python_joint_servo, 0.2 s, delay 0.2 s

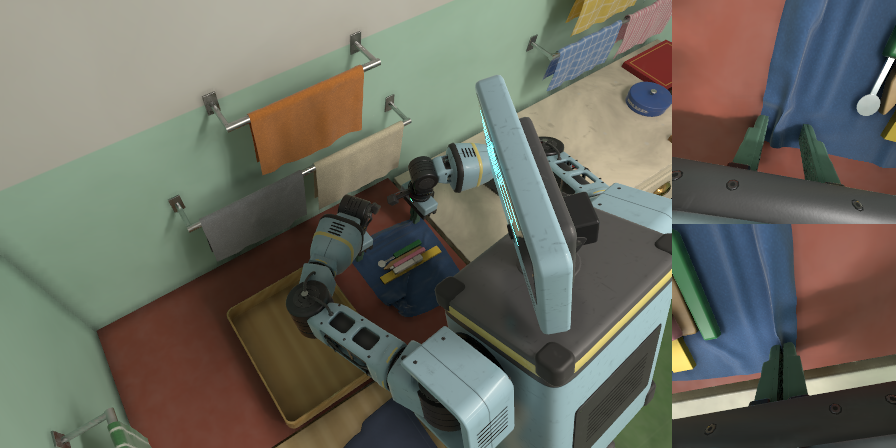R joints 88 32 -82 92 70 -86 -25, 503 -150 21, -1 0 -100, 100 -9 -1, 2. L joints 92 16 -87 77 -108 83 -33, 529 63 15, -1 0 -100, -100 8 1, 35. Torso joints 444. Base. Camera -16 511 1220, 45 -32 -83, -61 -79 -3
right.servo_j([1.539, 0.551, -1.431, 1.607, 1.222, -1.502, -0.434])
right.gripper.move(0.002)
left.servo_j([1.607, 0.286, -1.516, 1.348, -1.883, 1.454, -0.583])
left.gripper.move(0.035)
torso.move(0.444)
base.move(0.000, 0.000, 0.000)

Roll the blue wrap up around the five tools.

right.gripper.move(0.000)
left.servo_j([1.605, 0.285, -1.518, 1.345, -1.884, 1.451, -0.588])
left.gripper.move(0.032)
base.move(0.000, 0.000, -0.001)
